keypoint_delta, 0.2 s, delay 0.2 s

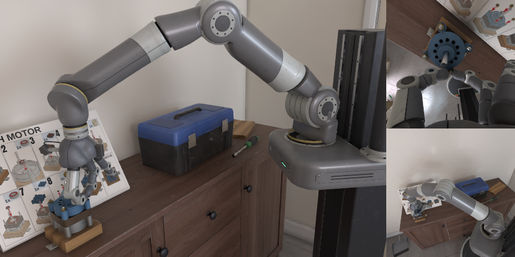R -301 442 785, 0 100 0, 15 0 99, 6, tips 0 -16 159, 30 122 160, 0 14 160, -30 122 160. Base. Camera 555, -1 31 95, 100 3 0

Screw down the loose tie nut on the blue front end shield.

R499499500513501509486501492t500503498i500502498m500495498r500503497 B500500500
